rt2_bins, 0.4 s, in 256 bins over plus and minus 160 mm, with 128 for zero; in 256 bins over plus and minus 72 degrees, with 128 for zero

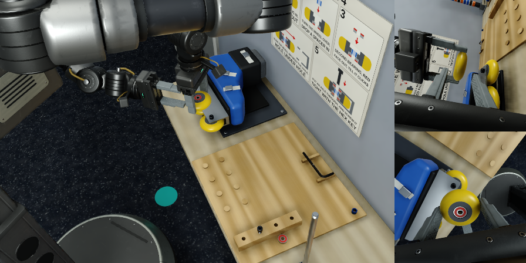R 412 -280 892, 0 0 -100, -99 -13 0, 71. L 405 -223 886, 13 -99 0, 0 0 -100, 46. Camera -185 -747 1605, 52 43 -74, 51 -85 -13

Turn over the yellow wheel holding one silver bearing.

0 128 128 128 128 128 128 114 132 99 127 128 128 128 149
